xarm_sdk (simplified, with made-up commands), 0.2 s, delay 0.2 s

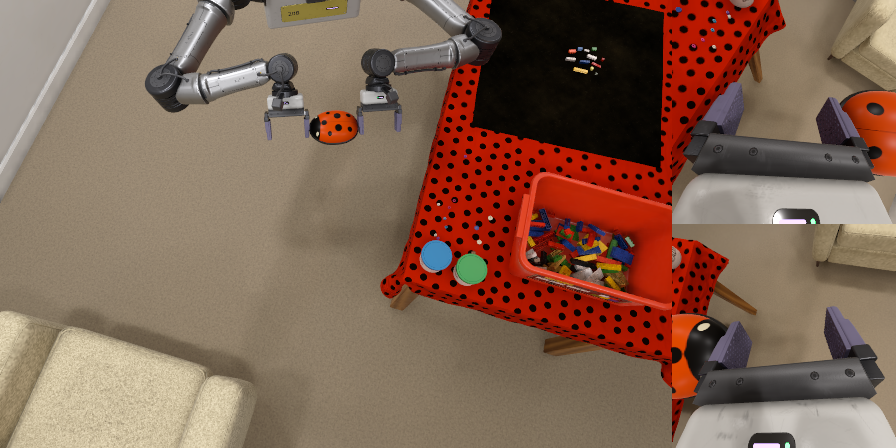R 525 -154 948, 76 -8 -64, -11 -99 0, 91. L 552 98 948, 76 -7 -64, -9 -100 0, 91. Base. Camera 1202 -199 2187, -30 9 -95, 20 98 4
right.set_servo_cartesian([524.9, -153.8, 948.2, -179.8, -49.9, -6.4])
right.set_gripper_position(826)
left.set_servo_cartesian([552.1, 97.9, 948.2, 179.8, -50.2, -5.3])
left.set_gripper_position(826)
base.move(0.0, 0.0, 0.0)

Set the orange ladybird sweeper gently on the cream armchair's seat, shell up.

right.set_servo_cartesian([524.5, -146.5, 948.4, -179.0, -50.1, -7.0])
right.set_gripper_position(850)
left.set_servo_cartesian([549.9, 91.0, 948.4, 179.3, -50.1, -5.4])
left.set_gripper_position(850)
base.move(9.7, -6.1, -1.8)
